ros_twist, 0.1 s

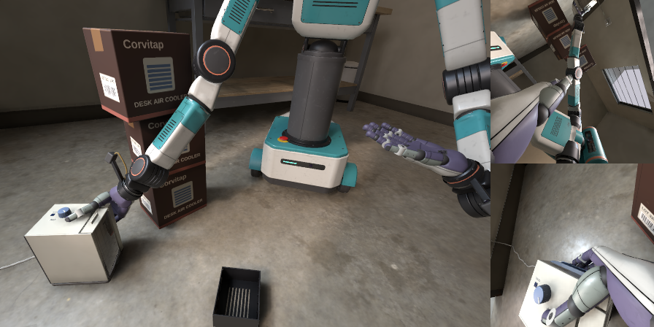R 580 -539 130, 83 -45 -33, -54 -50 -67, 93, tips 28 -11 121, 21 101 120, 3 102 122, -12 104 118, -28 99 100. L 419 187 457, 4 -35 94, 33 89 32, 27, tips 56 -104 74, 27 -141 92, 5 -150 97, -17 -142 92, -40 -121 80. Camera 919 -44 575, -85 -19 -49, -24 97 5

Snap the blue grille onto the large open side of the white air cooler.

right_twist: {linear: {x: 0.000, y: 0.000, z: 0.000}, angular: {x: 0.00, y: 0.00, z: 0.00}}
right_gripper: {position: 0.082}
right_thumb: {thumb_x: -0.055, thumb_y: 0.038, thumb_z: -0.015}
right_index: {index_x: 0.000, index_y: 0.000, index_z: 0.000}
right_middle: {middle_x: -0.001, middle_y: -0.009, middle_z: -0.005}
right_ring: {ring_x: -0.004, ring_y: -0.012, ring_z: 0.007}
right_little: {little_x: 0.000, little_y: 0.000, little_z: 0.000}
left_twist: {linear: {x: 0.000, y: 0.000, z: 0.000}, angular: {x: 0.00, y: 0.00, z: 0.00}}
left_gripper: {position: 0.027}
left_thumb: {thumb_x: 0.000, thumb_y: 0.000, thumb_z: 0.000}
left_index: {index_x: 0.000, index_y: 0.000, index_z: 0.000}
left_middle: {middle_x: 0.000, middle_y: 0.000, middle_z: 0.000}
left_ring: {ring_x: 0.000, ring_y: 0.000, ring_z: 0.000}
left_little: {little_x: 0.000, little_y: 0.000, little_z: 0.000}
